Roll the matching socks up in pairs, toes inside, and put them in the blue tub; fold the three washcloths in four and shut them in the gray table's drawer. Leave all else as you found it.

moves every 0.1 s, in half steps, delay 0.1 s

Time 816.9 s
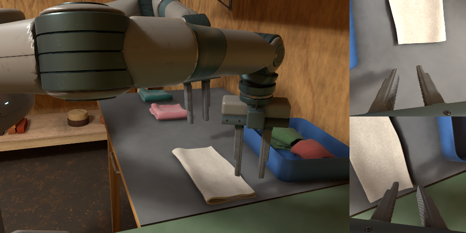C521 R542588395505600505597496475040e473514337 L517583462509600503406510468038e477502539

R481498498503544505500 L446488540
R483498497501544506500 L446488540499500503500
R483500497501544506500 L447488538
R485502496501544506500 L445488539
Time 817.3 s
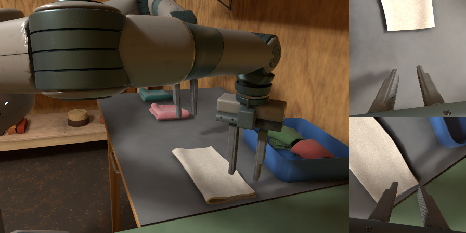C521 R540588395503600506588500452042e473513335 L509581469509600503406509468038e473500547

R485504496501544506500 L445488539
R484504494503544505500 L443488538501500502500e475488542
R482506495503544507500 L441488539
R482508495503544507500e499498498 L438488538
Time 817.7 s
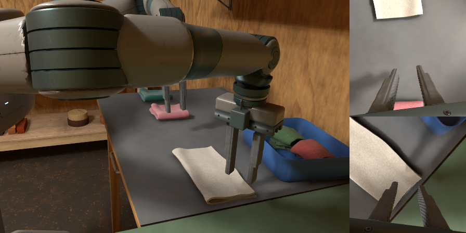C521 R538589394501600506573503431042e472513334 L500579475509600502406509468038e469498555

R483510497502544508500 L435488537
R485512496501544506500 L435488537499500503500
R485512496501544506503 L434490537
R484514494503544505500 L434490537
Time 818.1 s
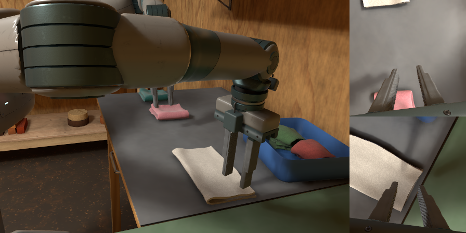C521 R535591393499600507553507416042e471513333 L490577481508600502406508468038e464497562

R484512494503542505500 L435490535
R489508496502530504500 L452492525501500502500
L471496513
R497500499
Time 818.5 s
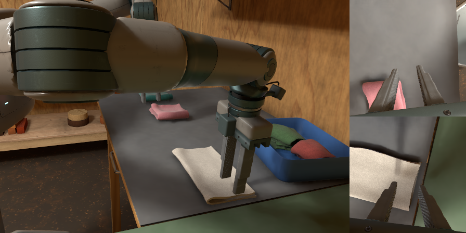C521 R533593392498600509534509406045e470513332 L480576486508600502406508468038e460496568

hold
hold
hold
hold
R498498501
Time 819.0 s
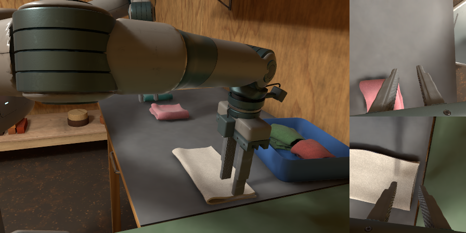C521 R533593392497600509533509406045e470514331 L480576487507600502406507468038e460496568

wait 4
L499498498
hold
hold
L497498499
hold
hold
R496516502
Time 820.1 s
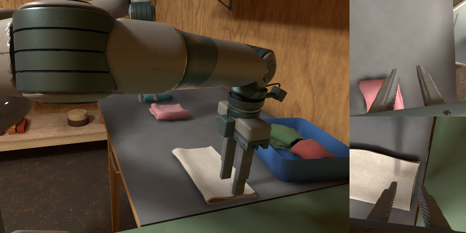C521 R533593392497600509533509406045e470514332 L480576486507600502406507468038e460496567

R497534503
R497542503
R497534503
R496520502
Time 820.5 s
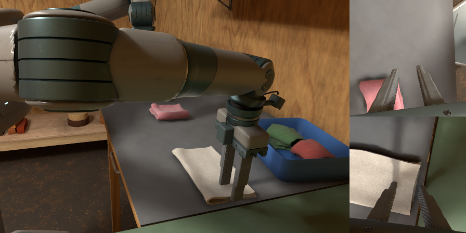C521 R533599393497600509533509406045e471516332 L480576486507600502406507468038e460496567

R495510504503500501491
R495502504
R496500506505500502496
R496500506505500502500
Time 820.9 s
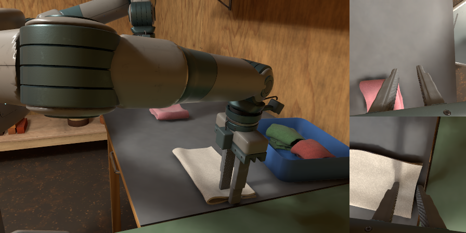C521 R533600394497599510533511406032e471518332 L480576486507600502406507468038e460496567

R496500506505500502495
R497500508505500502500
R496500506505500502495
R495500509
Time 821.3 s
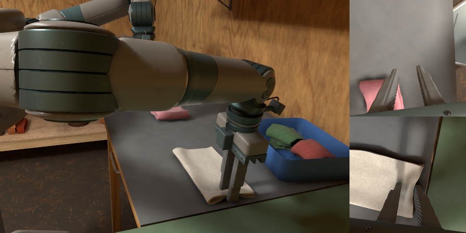C521 R532600394496599513532514406022e471518331 L480576486507600502406507468038e460496567

R496500506504500500495
R494500507503500501500
R496500506503500501495
R494498507
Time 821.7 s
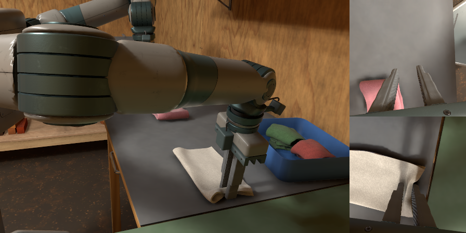C521 R532600395495599515532516407014e471519331 L480576486507600502406507468038e460496567

R496498506500500500500
R496498506
hold
hold
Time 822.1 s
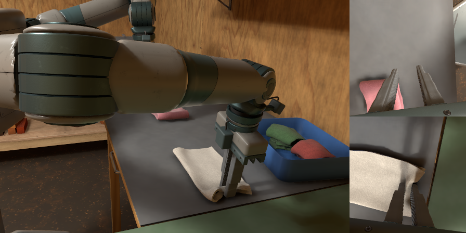C521 R532600396495599515532516407013e471519331 L480576486507600502406507468038e460496567

hold
R496500502
hold
R495492504
R495474509497500499500
R493460514
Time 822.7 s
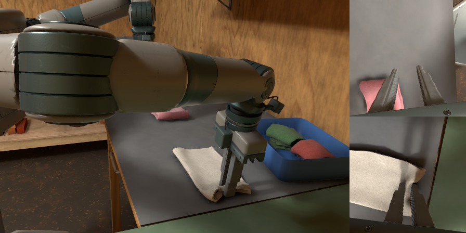C521 R532599396495599515532516407013e471518331 L480576486507600502406507468038e460496567

R491452519495500498500
R491452524495500498500
R488454527495500498500
R487458533493500499500
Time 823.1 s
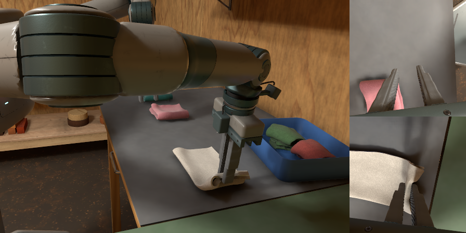C521 R530592400496599512532513406013e472514333 L480576486507600502406507468038e460496567

R486462537492500497500
R484468541492500497500e512468536
R484474542492500497500 Le501498497
R482476546492500497500
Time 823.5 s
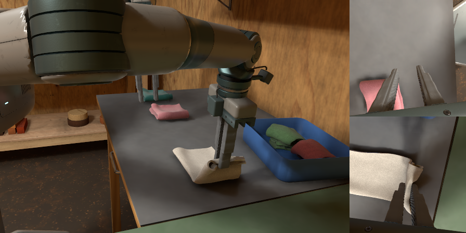C521 R528586406498600508532508406013e473508338 L480576486507600502406507468038e460496567

R482482546492500497500
R483486539
R489492525
hold
